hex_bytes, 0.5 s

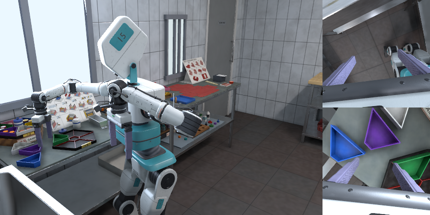R -677 680 1411, 0 100 0, 9 0 100, 102. L -170 521 996, 0 100 0, -58 0 82, 128. Base. Camera 1626, 0 32 95, 100 0 0

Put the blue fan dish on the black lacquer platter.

8565A57FF8007F536133A800800800800800800000800800800
